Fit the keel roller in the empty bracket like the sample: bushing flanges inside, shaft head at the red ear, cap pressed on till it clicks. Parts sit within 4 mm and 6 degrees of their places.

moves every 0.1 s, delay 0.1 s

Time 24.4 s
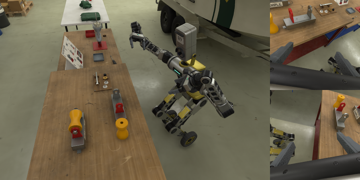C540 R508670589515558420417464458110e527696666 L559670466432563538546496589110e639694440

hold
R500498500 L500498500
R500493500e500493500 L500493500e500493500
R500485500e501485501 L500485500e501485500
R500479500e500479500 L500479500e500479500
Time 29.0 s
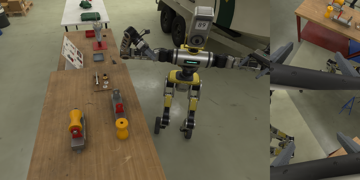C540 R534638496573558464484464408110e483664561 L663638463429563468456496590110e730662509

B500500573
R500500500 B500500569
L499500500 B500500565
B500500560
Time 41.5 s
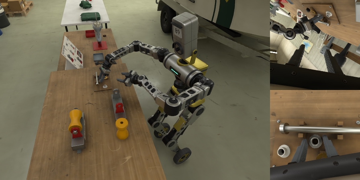C540 R425731560457587478455500589029e505678618 L473688517424529559449531420052e552669423

hold
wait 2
R503484498500497498500
R507468494500495496500
R517462483500492493500
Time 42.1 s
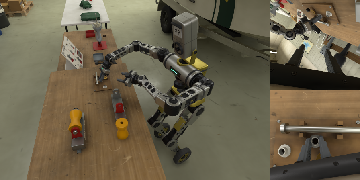C540 R425729560458588477454501589020e504678618 L473689517424529559450531420052e552669423

R527466472500489491500
R532468467500488490500
R534469466500488490500
R535470465500487489500
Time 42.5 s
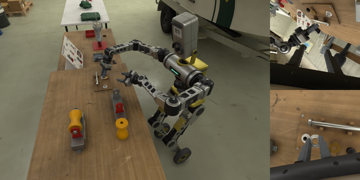C540 R435714550472592472442507581020e502675615 L473689517424529559450531420052e552669423

R535470465499487489500e485490482
R535470465499488489500
R535470466500488490500
R534470467500488490500
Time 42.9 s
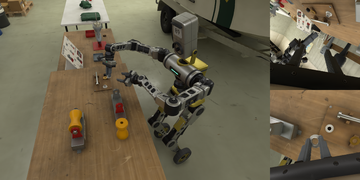C540 R450700534492594468430518569020e496672607 L473689517424529559450531420052e552669423

R532471468499489490500
R526477475499491492500
R517485483500494495500
R508493492500497497500
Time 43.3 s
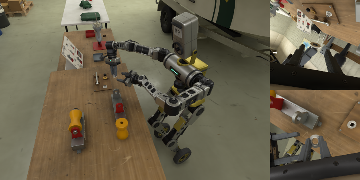C540 R464688521510594468422528557020e490668596 L473689517424529559450531420052e552669423

hold
R500500500
hold
L499500501
L492503505
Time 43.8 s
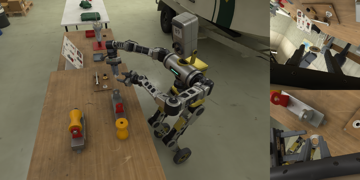C540 R466687519514594468422530555020e489667594 L473689517424529559449531420052e552669423

L485505510
L483506511
L487505509
L493503505
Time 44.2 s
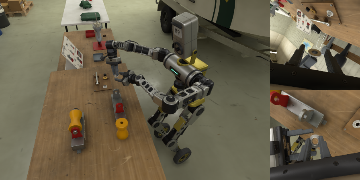C540 R466687519513594468422530555020e489667594 L467690520424529559449531420052e548670427

hold
hold
L500500500500500500460
L500500500500500500460
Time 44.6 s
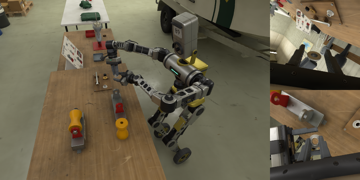C540 R466687519513594468422530555020e489667594 L466691521424529559449531420052e547670429

L500500500500500500460
hold
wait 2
R500499500500500500520
hold
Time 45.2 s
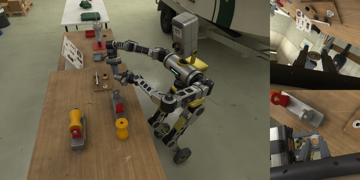C540 R466687519513594468422530555020e489667594 L466691521424529559449531420034e547670429

hold
hold
R497493502500501501500 L504501498502497499500
R491480505500504503500 L511503493504493496500
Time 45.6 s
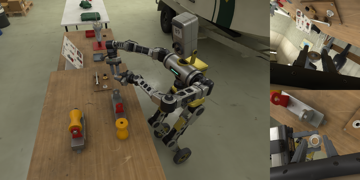C540 R466686519513594468422530555040e489667594 L466691521424529558450532419034e547670429

R486483510501508505500 L513503488506489494500
R483504516501512508500 L510503484508487492500e506511492
R480524521501515510500 L505503483509486491500
R480532522501515511500 L503502483508486491500
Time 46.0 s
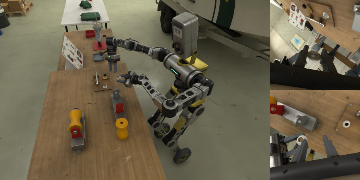C540 R459684525500595468428522566040e490665596 L470692516418531548468544416034e549676426

R481534521501515511500 L502501482508485491500
R482535522501516511500 L501501482509485492500
R482535522501516511500 L501502482509485492500
R481535522501515511500 L501501482508485491500
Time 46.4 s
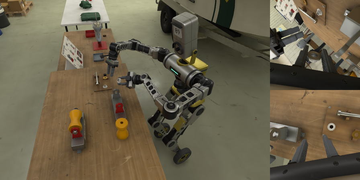C540 R451699534477593472443510581040e496671608 L471693508414537534493558419034e551679425

R482537520501514510500 L502502482508486491500
R483542516501513509500 L502502483509486491500
R486540509501510507500 L502502482509485491500
R491531503501506504500 L502502482508485491500
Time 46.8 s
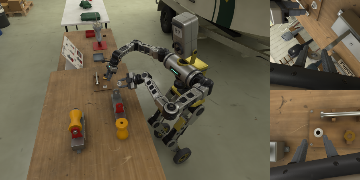C540 R444716542459589481459501591040e501675615 L472694500413546520518567428034e551680425

R495519500 L503502483508485492500
L503502483508485492500
L503501483509486491500
L503501482509486491500
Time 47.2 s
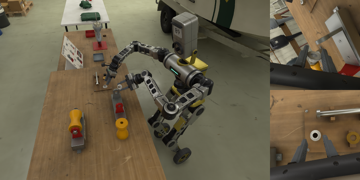C540 R442723542457588483463500593040e501677614 L473694492417555508542571443034e550681425

L503502482508485491500
R500500500 L503503483508485491500
L504502484508486491500
L504502483509486491500
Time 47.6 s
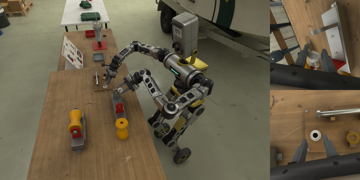C540 R442723542457588483463500593040e501677614 L474695485424566498562570464034e550680426

L504502483509485492500
L503502483508485492500
L503502484508485491500
L503503484508485491500
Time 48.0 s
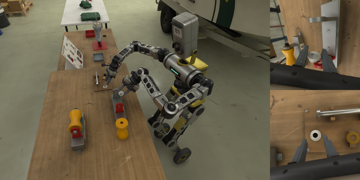C540 R442723542457588483463500593040e501677614 L476696477435575492576564488034e550680426

L500511483508486491500
L493523483508486492500
L489529485507488493500
L489526489505492495500
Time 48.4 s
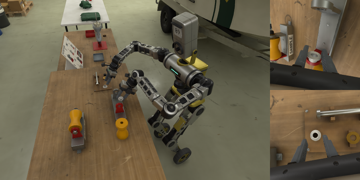C540 R442723542457588483463500593040e501677614 L475703470448584489584553513034e549682427

L493516493503496498500
L497507497501498499500
hold
hold
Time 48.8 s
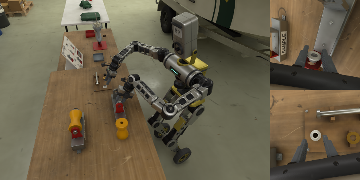C540 R442723542457588483463500593040e501677614 L472709468452587489585550520034e549685428

hold
L500500499
L500500497
L500500495
L501500495
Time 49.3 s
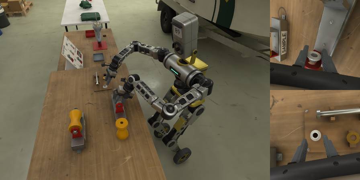C540 R442723542457588483463500593040e501677614 L472709467452587489585550520034e549685428

L501500496
L501500496
L501500495
L502500494
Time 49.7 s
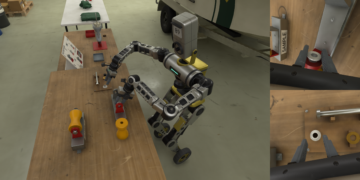C540 R442723542457588483463500593040e501677614 L472709466451587489585550519034e550685426

L502500494
L501500495
L501500497
hold
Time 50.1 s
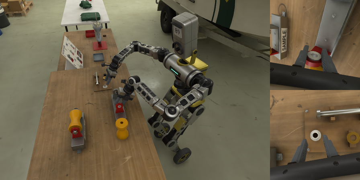C540 R442723542457588483463500593040e501677614 L473709463452587489585550520034e551685425

hold
R496509498 L500500498499500500526
R491518496
R490521496e496503495 L500500499
R492517497 L501501500
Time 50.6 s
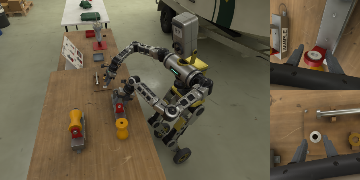C540 R439728541457589483463500593040e500679612 L473709463451587489584550519060e552685425

R495509498
hold
hold
R500500500500500500460
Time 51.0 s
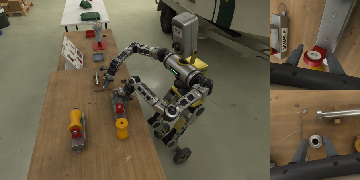C540 R437731541457588483463500593040e499679611 L473709463451587488584550519060e552685425

hold
R500500500
hold
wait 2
R501484499497498500500 L507487505502500500500e500500500
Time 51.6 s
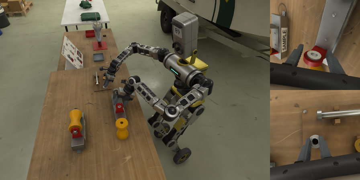C540 R437731541457588483463500593021e499679611 L473709463451587488584550519060e552685425

R504469497494495501500 L513473513505500501492
R510464492490492501500 L512468524510501502500
R515468487488489501500 L507471532514501502500
R518472485487488501500 L501477536516500502500
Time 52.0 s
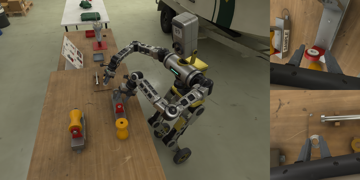C540 R440721539457586472456507590021e502677615 L477700468450587496584549523052e551683425

R520473485486488501500 L497483536517500503500
R520474485486488501500 L495486536518501503500
R520475484486488501500 L494487536519501503500
R520474485486488501500 L494486536519501503500
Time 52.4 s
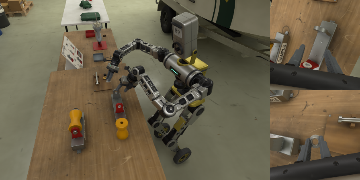C540 R448709532463577449441523577021e507674621 L476692484447583518582545534052e548684430

R520474486486488501500 L495486535518501503500
R521474485486488501500 L495485535518501503500e494511516
R521474485486489501500 L495486535518501502500e495515518
R520474487487489501500 L494489535518501503500e496515517
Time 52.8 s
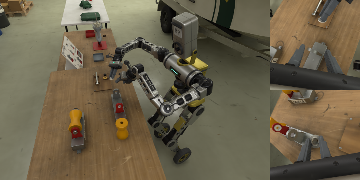C540 R457698526472564428428536559021e512673624 L474686499445573540581537545052e546688436

R519475488487489501500 L493494532517501503500e498515515
R515480490490491500500 L493504523512500502500
R510487493493494500500 L494512513507500501500
R505494496 L496511505503500501500
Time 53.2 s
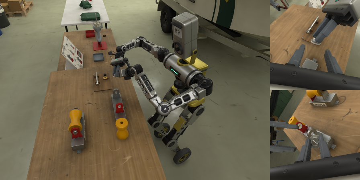C540 R464687521484549414420544541021e514672626 L472683513443560556581528552052e544694443

R502498499499499500500
L500500500
hold
L499501501
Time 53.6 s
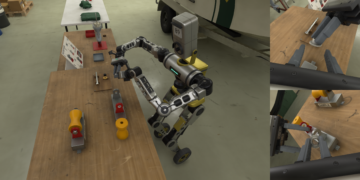C540 R466686520486546413419545537021e514672626 L471686514443558558581528552052e545697443

L494506506
L489510511
L488511512
L490510509
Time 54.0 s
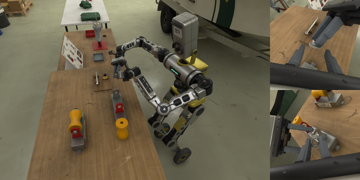C540 R466686520486546413419545537021e514672626 L468688516443558558581528552052e544697445

L495506505
hold
hold
L500500500500500500460
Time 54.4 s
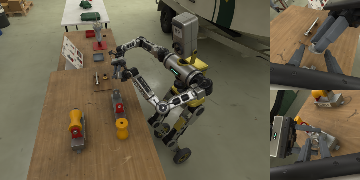C540 R466686520486546413419545537021e514672626 L465691519443558558581528552052e544697448

L500500500500500500460
L500500500500500500465
hold
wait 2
R500500500500500500519
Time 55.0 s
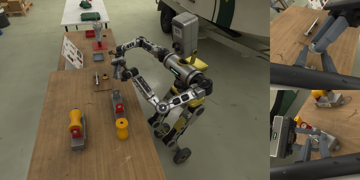C540 R466686520486546413419545537021e514672626 L465691519443558558581528552034e544697448

hold
hold
hold
R500496507501499501500 L503500494498500499500
R499488519503497503500 L510500483493500499500
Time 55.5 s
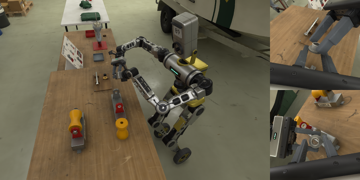C540 R466686520486546413419545537040e514672626 L465691519443558558581528552034e544697448

R494488529505494506496 L513501476488500498500
R484498532508492509500 L510503474485499497500
R476509531510490511500 L506506476483499497500
R472515528510490511500 L505506476482499497500e498485494
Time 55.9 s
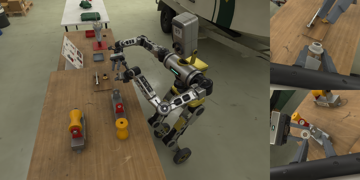C540 R463683530489552415413535534036e517671628 L470692510444568548581534548034e544693442

R472518527510490511500 L505506477482499497500
R472519527511490511500 L505506477482499497500
R471518526511490511500 L505505476482500497500
R470518526510490512500 L505505476482500497500
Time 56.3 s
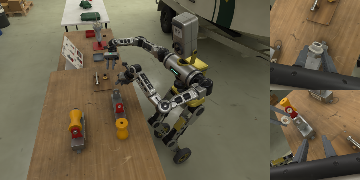C540 R451690543492563423404516523036e513672625 L472694500446580527582542539034e544687439

R471518526510490512500 L505506477482499497500
R471518527510490511500e487501489 L504506477482499498500
R471517526510490511500e487500488 L499513480484499498500
R471518526511490512500 L490525487486499498500
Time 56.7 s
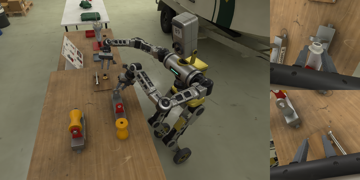C540 R438698554492572431400497509036e507674621 L474697490449586504583548527034e543681437

R470519527511490512500 L485530494489500498500
R470518527510490511500 L486524499494500499500
R473523522510491511500 L491515501497500500500
R477532514509492511500 L496506501499500500500
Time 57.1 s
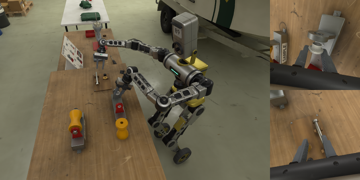C540 R426705566489580441402480491036e501675614 L469707486451587490584550520034e542681441

R484535507507493508500
R492529501505496505500 L500500501
R498518497 L500500500
R500508498
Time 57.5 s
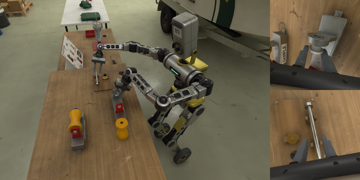C540 R419719570485585449407471479036e498678610 L468709486451587489584550519034e542682442

R500502500500500500500
hold
hold
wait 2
L499500502
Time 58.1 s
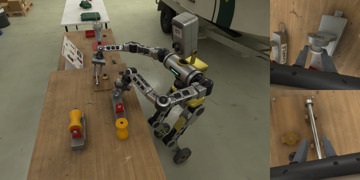C540 R419721569485585449407470479036e498678610 L468709486451587489584550519034e542682442

L499500504
L499500505
L499500505
L498500505501501500500
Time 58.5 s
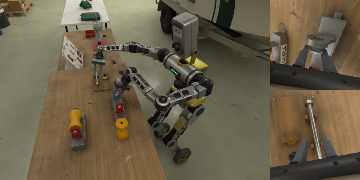C540 R419721569485585449407470479036e498678610 L467709488451587489584550519034e541681443

L498500506
L499500506
L499500505
L499500504
